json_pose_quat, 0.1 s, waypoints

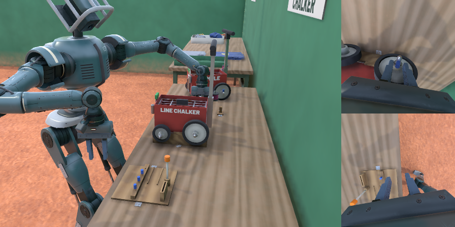R 426 -330 942, 6 -6 -100, -87 -50 -2, 38. L 441 460 859, 10 -24 -97, 94 35 1, 26. Base. Camera 1085 -942 1459, -48 79 -38, 86 52 0
{"right": {"position": [0.426, -0.330, 0.942], "rotation": [0.012, 0.865, -0.501, 0.041], "gripper": 0.038}, "left": {"position": [0.441, 0.460, 0.859], "rotation": [0.111, 0.564, 0.815, -0.071], "gripper": 0.026}, "base": [0.000, 0.000, 0.000]}

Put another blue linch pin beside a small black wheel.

{"right": {"position": [0.427, -0.330, 0.942], "rotation": [0.009, 0.862, -0.504, 0.042]}, "left": {"position": [0.441, 0.460, 0.871], "rotation": [0.105, 0.567, 0.814, -0.070]}}
